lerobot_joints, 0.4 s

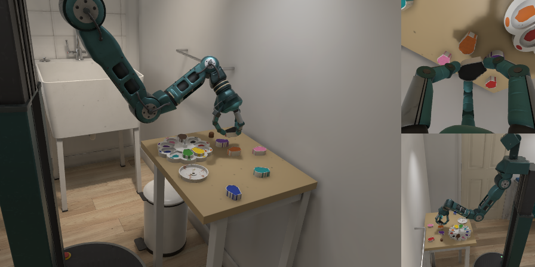R joints -12 25 100 -43 -99 -103, 574 28 894, 33 4 -94, -25 97 -5, 42, tips 0 -24 153, 33 19 152, -22 12 153. Torso joints 648. Base. Camera 127 -958 1344, 28 87 -41, 96 -28 7
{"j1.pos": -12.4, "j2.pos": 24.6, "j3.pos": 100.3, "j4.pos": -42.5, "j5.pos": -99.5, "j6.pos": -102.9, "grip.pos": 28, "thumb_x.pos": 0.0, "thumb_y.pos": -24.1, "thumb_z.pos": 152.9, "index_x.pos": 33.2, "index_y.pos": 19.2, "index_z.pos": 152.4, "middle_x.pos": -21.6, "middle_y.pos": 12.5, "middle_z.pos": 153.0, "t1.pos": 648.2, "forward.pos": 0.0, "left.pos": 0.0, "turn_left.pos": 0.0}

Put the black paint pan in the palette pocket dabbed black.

{"j1.pos": -19.2, "j2.pos": 10.1, "j3.pos": 119.7, "j4.pos": -34.6, "j5.pos": -87.1, "j6.pos": -128.2, "grip.pos": 18, "thumb_x.pos": 0.0, "thumb_y.pos": -15.1, "thumb_z.pos": 149.7, "index_x.pos": 22.1, "index_y.pos": 12.9, "index_z.pos": 149.3, "middle_x.pos": -7.9, "middle_y.pos": 4.7, "middle_z.pos": 146.5, "t1.pos": 648.3, "forward.pos": 0.0, "left.pos": 0.0, "turn_left.pos": 0.0}
